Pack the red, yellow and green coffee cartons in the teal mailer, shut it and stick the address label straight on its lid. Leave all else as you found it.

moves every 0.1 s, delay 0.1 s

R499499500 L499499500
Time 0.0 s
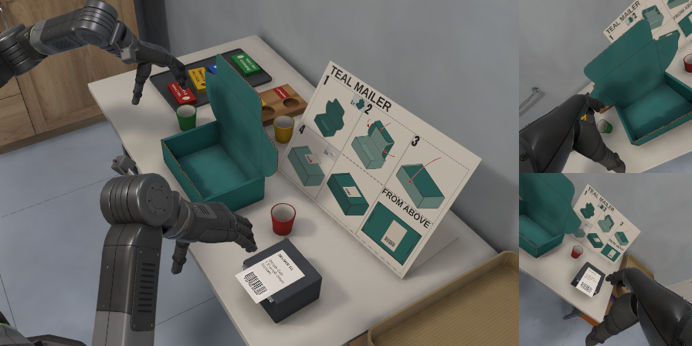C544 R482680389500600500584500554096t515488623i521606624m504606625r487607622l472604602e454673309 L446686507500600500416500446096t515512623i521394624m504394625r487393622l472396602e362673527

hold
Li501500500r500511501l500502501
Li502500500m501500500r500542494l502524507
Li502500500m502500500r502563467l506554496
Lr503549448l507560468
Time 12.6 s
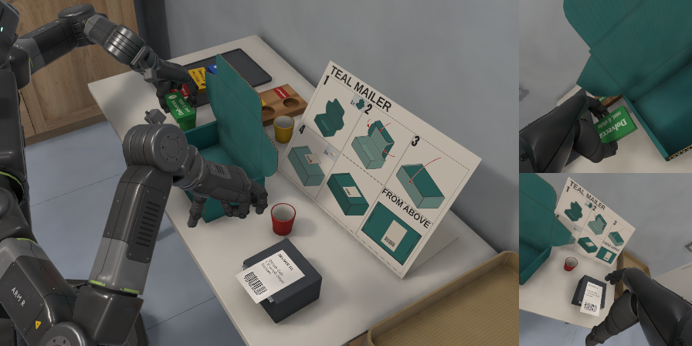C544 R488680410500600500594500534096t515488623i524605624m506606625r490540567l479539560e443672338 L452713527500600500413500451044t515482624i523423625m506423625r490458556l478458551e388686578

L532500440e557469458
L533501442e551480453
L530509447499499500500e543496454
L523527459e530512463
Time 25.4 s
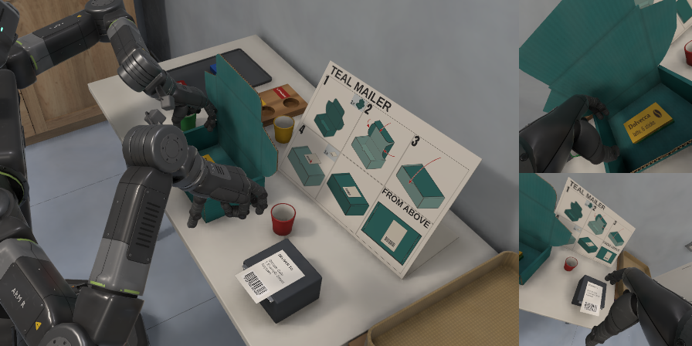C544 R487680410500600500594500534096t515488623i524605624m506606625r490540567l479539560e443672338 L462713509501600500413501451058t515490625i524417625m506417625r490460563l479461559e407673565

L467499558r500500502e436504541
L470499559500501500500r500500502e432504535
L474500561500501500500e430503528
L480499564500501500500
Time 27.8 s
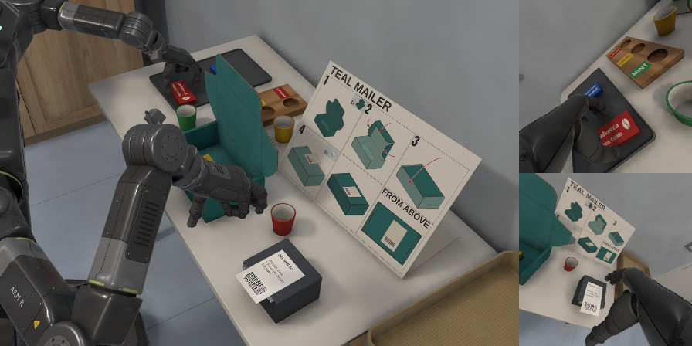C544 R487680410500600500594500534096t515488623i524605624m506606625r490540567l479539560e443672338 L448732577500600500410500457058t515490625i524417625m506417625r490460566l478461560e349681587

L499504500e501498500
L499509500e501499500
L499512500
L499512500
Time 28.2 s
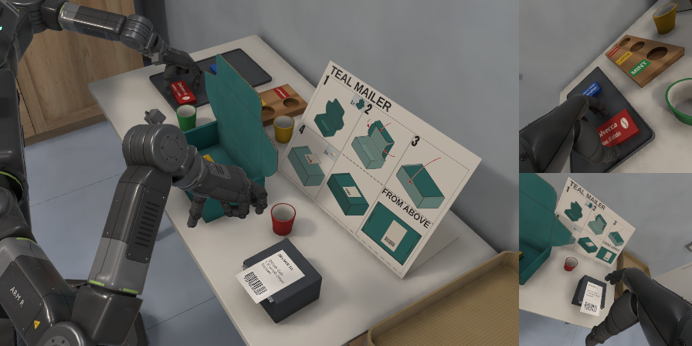C544 R487680410500600500594500534096t515488623i524605624m506606625r490540567l479539560e443672338 L448735577500600500410500456058t515490625i524417625m506417625r490460566l478461560e349681587

L499508500
hold
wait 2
Lt500495500i500506500m500506500
Lt500489500i500511500m500511500
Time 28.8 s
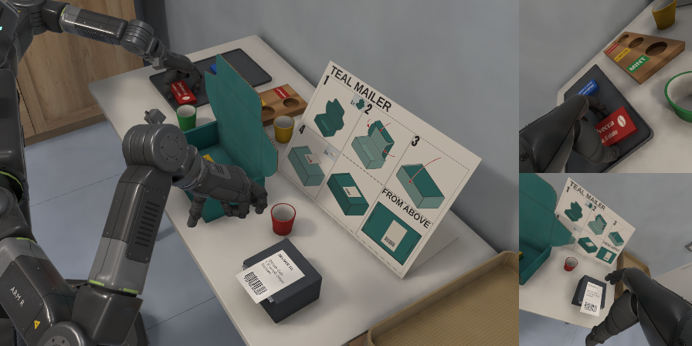C544 R487680410500600500594500534096t515488623i524605624m506606625r490540567l479539560e443672338 L448737578500600500410500456058t515490625i524417625m506417625r490460566l478461560e349681587

Lt501497500i500501500m500501500
Lt501491499i499503500m500503499r500500498l500500498
Lt501484497i499506499m500506498r500500497l501500497
Lt501481496i499510498m500509497r500500497
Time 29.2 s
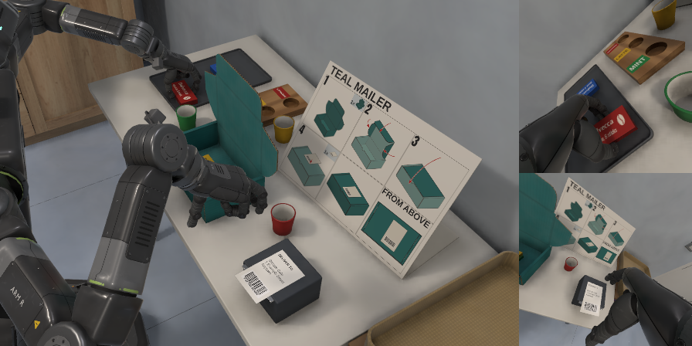C544 R487680410500600500594500534096t515488623i524605624m506606625r490540567l479539560e443672338 L448737578500600500410500457046t515483624i523422626m506422625r490460565l478461559e349681587

L499491500r500500497l501499497
L499478500t501481496i499512498m499511497r500500497
L499461496500499499500m499511498r500500497l500500498
L498448490r500500497l500500498
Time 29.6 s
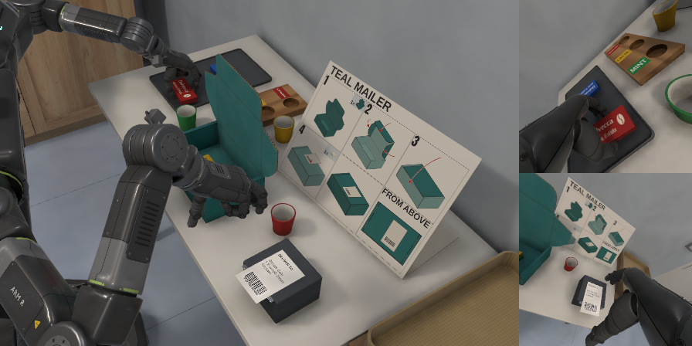C544 R487680410500600500594500534096t515488623i524605624m506606625r490540567l479539560e443672338 L448732578500600500410500456044t515482624i523423625m506423624r490460561l479460555e349680587

L497448476
L496458458t501480496m500510498r500499497l500499498
L495475444500499501500e525491499
L496488436e533493498
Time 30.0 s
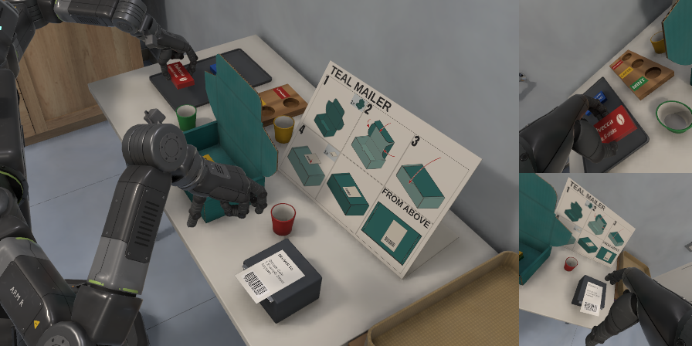C544 R487680410500600500594500534096t515488623i524605624m506606625r490540567l479539560e443672338 L447715566501600500410501456044t515483624i523424625m506424625r491459558l479460553e354676587

L500496433500498501500r499499499l500499499e542494497
L504499432
L510499434500498500500
L515499435r500498499
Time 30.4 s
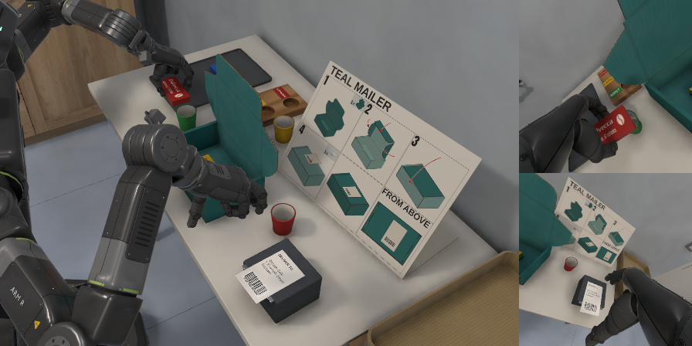C544 R487680410500600500594500534096t515488623i524605624m506606625r490540567l479539560e443672338 L447713544500600500411500454044t514483624i523424625m506424625r490458557l478459552e367675586

L521499437499499500500e569496471
L526499438499499500500e568495464
L530499440500498500500e565495459
L532499442e560496453
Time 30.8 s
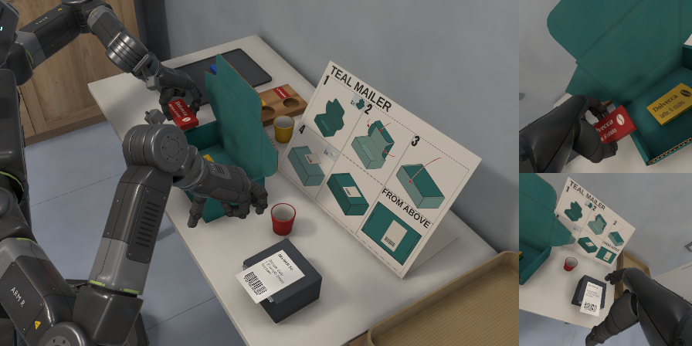C544 R487680410500600500594500534096t515488623i524605624m506606625r490540567l479539560e443672338 L456713520500600500412500452044t514483624i523424625m506424625r490457556l478458551e393674576

L532503444500499500500e552499452
L531511447500499500500e545504451
L524523457e533512460
L514533475e518518477
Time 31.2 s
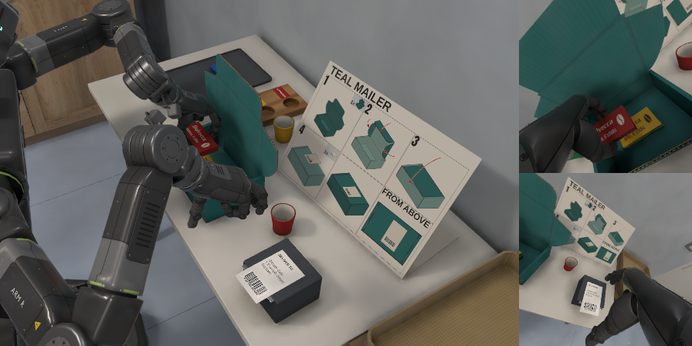C544 R487680410500600500594500534096t515488623i524605624m506606625r490540567l479539560e443672338 L470716495499600501413499450044t514483624i523424625m506424625r490457556l478458551e418674554

L505535491499500499500e506519491
L500528499
L499516501
L498507501
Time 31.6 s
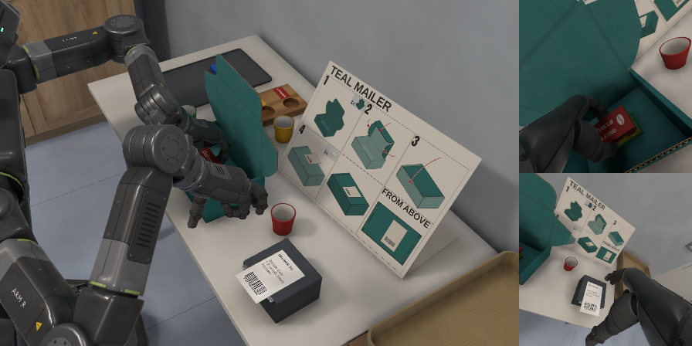C544 R487680410500600500594500534096t515488623i524605624m506606625r490540567l479539560e443672338 L473728491499600500413499450044t514483624i523424625m506424625r490457556l478458551e419680552

hold
hold
hold
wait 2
L499499501
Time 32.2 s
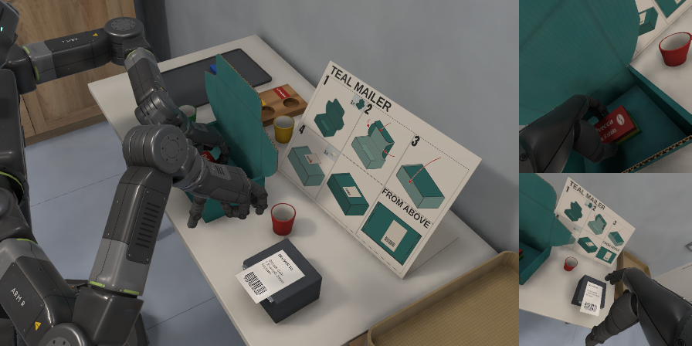C544 R487680410500600500594500534096t515488623i524605624m506606625r490540567l479539560e443672338 L472729491500600500413500450044t514483624i523424625m506424625r490457556l478458551e419681552

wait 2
L498498501t500490499i500505500m500505499
Lt500499500i500501500m500501500
L499497501t500501500i500499500m500499500
Lt500501500i500498500m500498500
L499496500t500501500i500498500m500498500
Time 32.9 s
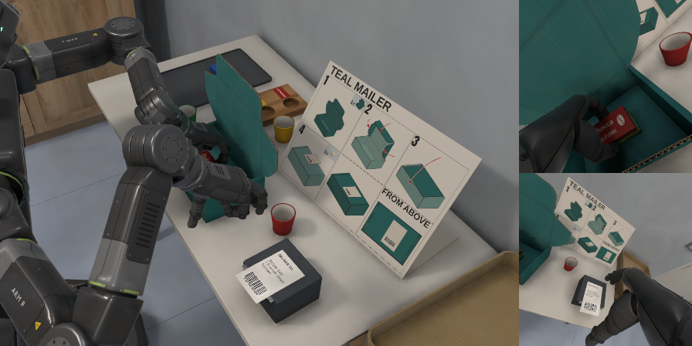C544 R487680410500600500594500534096t515488623i524605624m506606625r490540567l479539560e443672338 L472729491500600500413500450048t514485624i524422625m507422625r490457556l478458551e419680552

L499493500t500502500i500497500m500497500
L499483500t500503500i500497500m500497500
L498473500501500499500i500498500r500501502l500501502
L494462498502499496500t501502500r500500504l500502504
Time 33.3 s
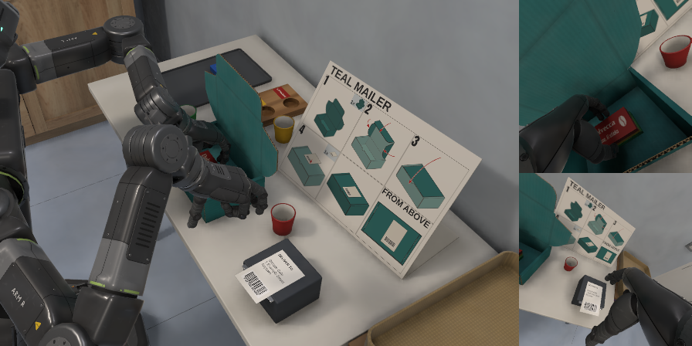C544 R487680410500600500594500534096t515488623i524605624m506606625r490540567l479539560e443672338 L473725491500600500413500450054t514487624i524419625m507419625r490457556l478458551e419678552

L490456496504500493500r500501504l500501503e502467495
L489462495505500491500i500499500l501502503e501460494
L490473495505500492500r500503504l501502503e500463494
L493487497503500495500r500502504l501501503e500479495
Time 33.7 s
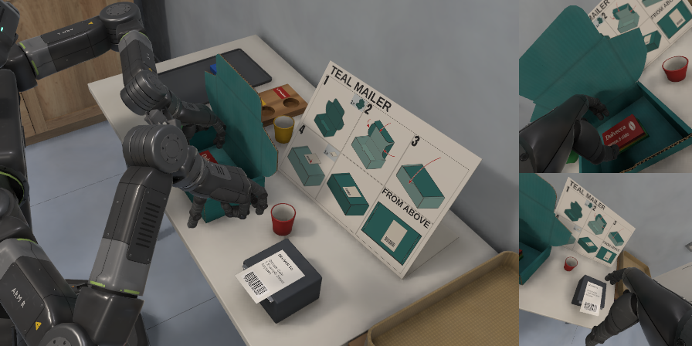C544 R487680410500600500594500534096t515488623i524605624m506606625r490540567l479539560e443672338 L470712490508600504414509450055t515489624i524418625m507418625r490458560l478460555e419668551

Lr500502503
Lr500500502
Lr500500502l500500501
hold
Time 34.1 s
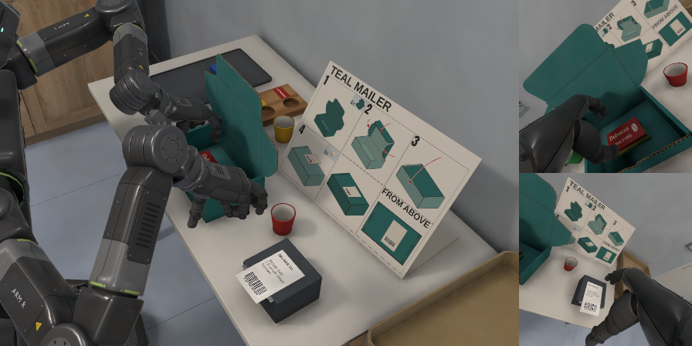C544 R487680410500600500594500534096t515488623i524605624m506606625r490540567l479539560e443672338 L469708489512599507414514450056t515489624i524418625m507418625r490460564l479462558e419663550

R498497500 L498497500l500499501
R498491500e499496501 L498492500e500505499
R497484500500500499500e499490502 L498484500500500499500e498506498
R497477501e498483502 L498477501e495502497
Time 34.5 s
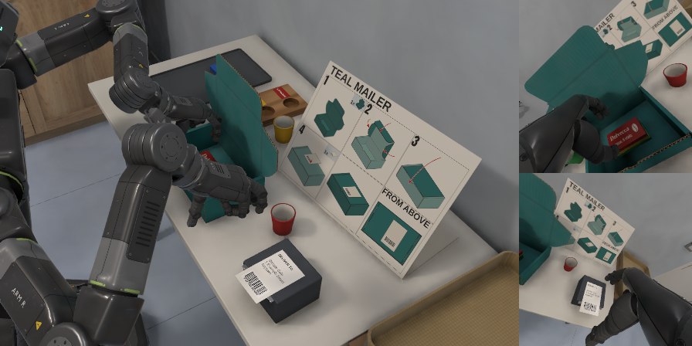C544 R487678410500600500594500534096t515488623i524605624m506606625r490540567l479539560e443672338 L469707489512599507414514450056t515489624i524418625m507418625r490460566l479461559e419663550

R497473501e498479502 L498473501e494496496
R498468500e500477504 L498469501e494493495
R499472500e499478504 L499472500e495492495
R500475501e498479503 L499476501e495490495
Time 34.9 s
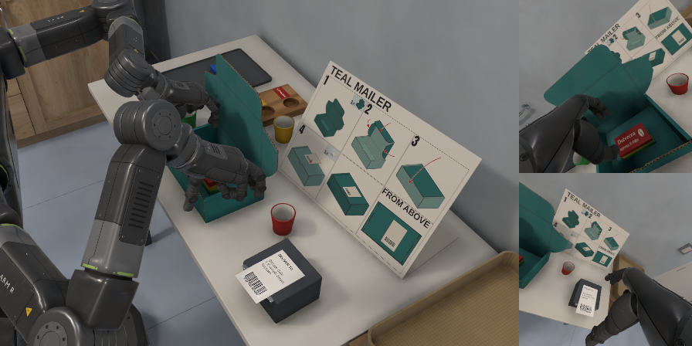C544 R487667409500600500594499534096t515488623i524605624m506606625r490540567l479539560e443664339 L468696489513599507415515450056t515489624i524418625m507418625r490460566l479461559e417662549

R500478501e497480501 L500479501e494489496
R499476501e497478501 L499476501e494487496
R498476501e496478501 L499477500e495487495
R498476501e497478501 L498477501e495487495
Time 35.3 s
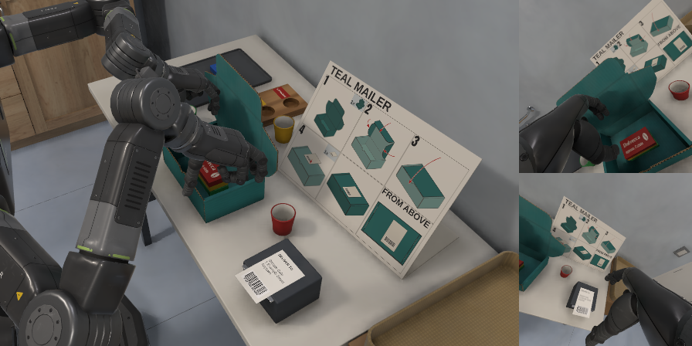C544 R487657409500600500594500534096t515488623i524605624m506606625r490540567l479539560e442654340 L469686489512599507414514450056t515489624i524418625m507418625r490460566l479461559e414657547

R499477501e497479501 L499477501e495487495
R500477501e497478501 L499477501e495487495
R500476501e497476501 L499476501e495487495
R499475501e497476500 L499476501e496487495
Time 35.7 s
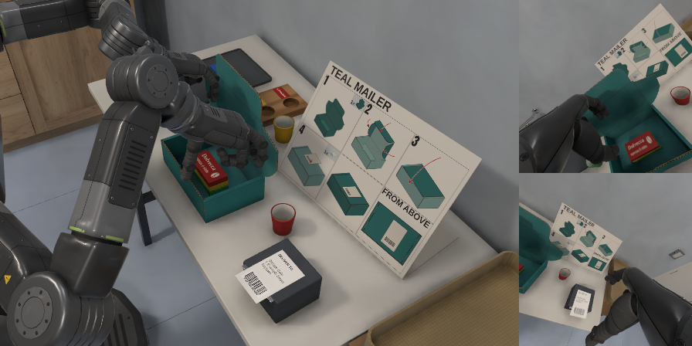C544 R487650410500600500594500534096t515488623i524605624m506606625r490540567l479539560e441647341 L469678489512599507414514450056t515489624i524418625m507418625r490460566l479461559e413653545

R499476501e498478501 L499477501e497489494
R499478501500500500500e499480501 L499479500500500500500e497491494
R499479501e498480501 L499479500e497493493
R499481501e497479499 L499481501e497495493
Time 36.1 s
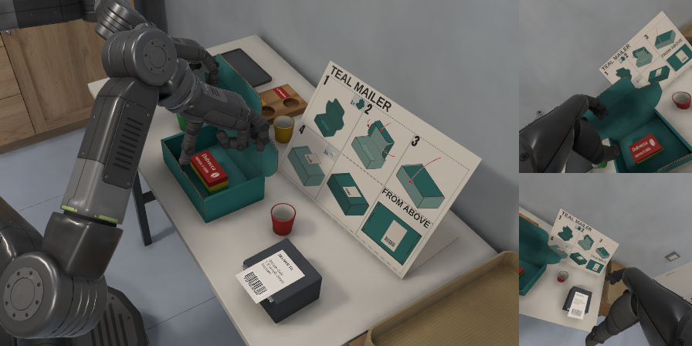C544 R487640410500600500594500534096t515488623i524605624m506606625r490540567l479539560e440637342 L469669489512599507414514450056t515489624i524418625m507418625r490460566l479461559e411648543

R499485501e497483499 L499486501e497501493
L499493501e498508492
R499496501500500500500 L499497501500500500500e499509494
hold
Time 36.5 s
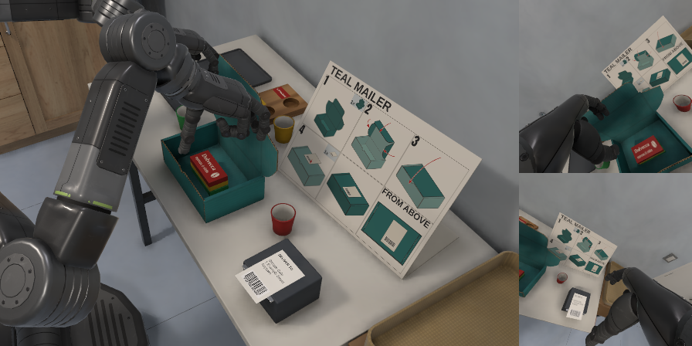C544 R488637410500600500594500534096t515488623i524605624m506606625r490540567l479539560e439632341 L469666489512599507414514450056t515489624i524418625m507418625r490460566l479461559e410650540

hold
R498498501
hold
R500501504501500501500t500504501i500493501m500496500 L499498501501500499500
R505509511505499502500t500510501i500487501m500490500 L501497502502500495500e500489505
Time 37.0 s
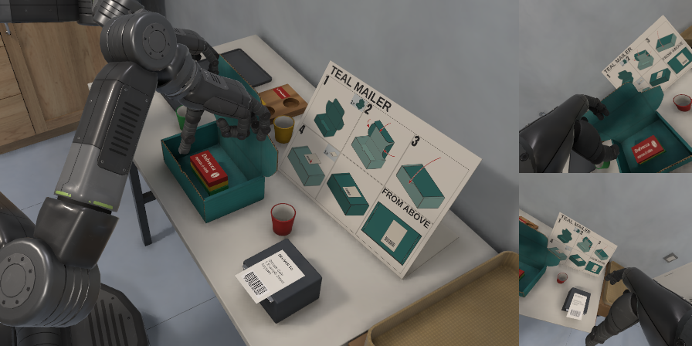C544 R488637410500600501594500534096t515489623i524603625m506605625r490540567l479539560e440632341 L469666489512599508414514450056t515489624i524418625m507418625r490460566l479461559e410650540

R512520520509498504500t500511501i500486500m500488500 L507495505505500491500
R519530529513497506500t500513500i500489500m500488500 L516494511507500487500e499485508
R524536536516496507500t500512500i500488500m500488500 L526495516507500486500e498492506
R526540540518496508500t500512500i500487500m500488500 L537497522506500489500e497493507
